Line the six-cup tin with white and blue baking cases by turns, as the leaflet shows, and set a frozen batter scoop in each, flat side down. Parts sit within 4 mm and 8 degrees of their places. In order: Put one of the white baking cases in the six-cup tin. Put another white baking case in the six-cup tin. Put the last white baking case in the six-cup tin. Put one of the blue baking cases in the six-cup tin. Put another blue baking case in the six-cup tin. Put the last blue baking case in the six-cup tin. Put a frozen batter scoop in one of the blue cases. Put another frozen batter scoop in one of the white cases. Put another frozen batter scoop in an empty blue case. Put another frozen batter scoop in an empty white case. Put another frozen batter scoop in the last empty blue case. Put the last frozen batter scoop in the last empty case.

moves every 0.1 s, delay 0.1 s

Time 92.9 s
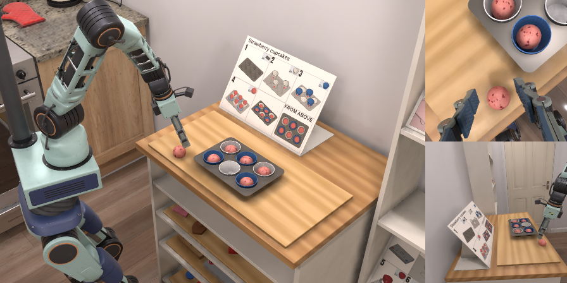C537 R476772618528596508527500404059e435641557

hold
R500500500
hold
R500502500
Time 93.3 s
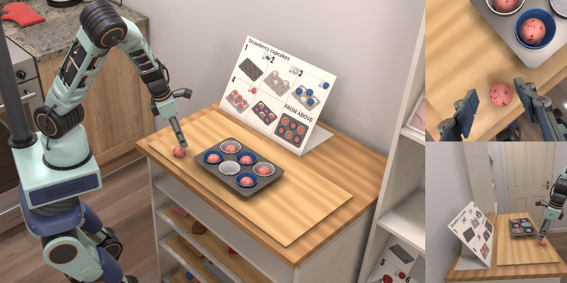C537 R475773619527596508528500404059e436641557

R500512499
R500522498e519511503
R500520498e518512502
R500512499e510507502
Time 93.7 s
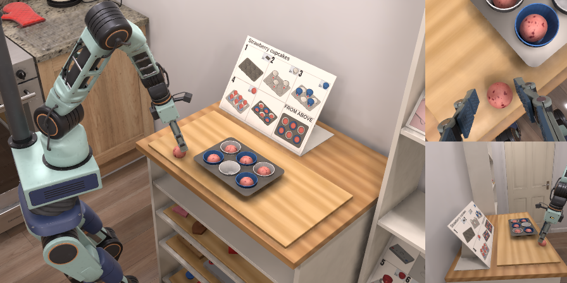C537 R475778619527596508528500404059e441644559

R499505500500499500500e505502502
hold
R500500500500500500500
R500500500500500500480
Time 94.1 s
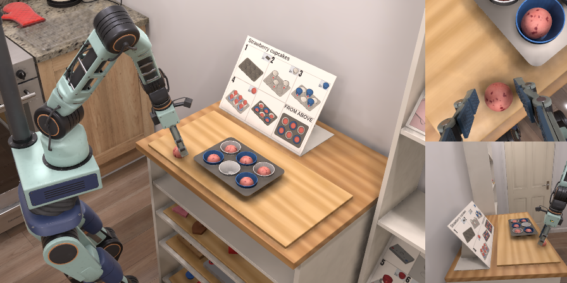C537 R475781619527596508529500404059e444646559

hold
hold
hold
hold
